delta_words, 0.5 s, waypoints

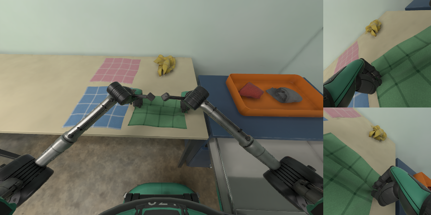R 109 482 365, 0 100 0, 10 0 99, 0, tips 16 32 123, 21 45 124, 4 45 124, -12 46 122, -27 86 110. L -114 481 381, 0 100 0, -10 0 -99, 0, tips 17 -43 122, 21 -57 127, 1 -54 125, -12 -47 122, -28 -49 109. Base. Head 0 45. Camera 1284, 0 79 61, 100 0 0

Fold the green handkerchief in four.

R down 6 away 2 tipaway 0t505539479i497478487m501491494r500501500l499501500 L down 7 away 2 tipaway 0t504463477i498530486m504513493r500500500l500499500
